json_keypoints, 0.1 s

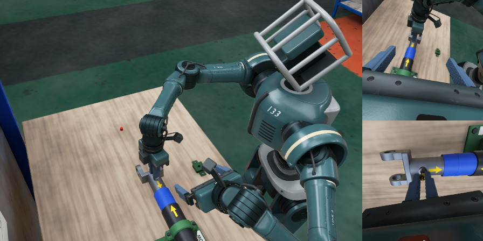R 508 72 160, 0 0 -100, -41 91 0, 12. L 413 281 358, 23 -82 -52, -95 -32 7, 110. Base. Camera 573 798 1021, -15 -74 -66, -98 19 2
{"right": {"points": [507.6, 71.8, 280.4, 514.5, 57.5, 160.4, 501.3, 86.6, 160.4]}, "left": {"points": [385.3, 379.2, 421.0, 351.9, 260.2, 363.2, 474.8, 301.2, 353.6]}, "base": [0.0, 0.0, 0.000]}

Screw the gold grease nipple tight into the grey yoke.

{"right": {"points": [504.8, 71.3, 274.4, 509.9, 59.7, 154.2, 498.0, 85.3, 154.6]}, "left": {"points": [385.4, 379.2, 420.9, 351.9, 260.2, 363.1, 474.9, 301.3, 353.5]}, "base": [0.0, 0.1, 0.000]}
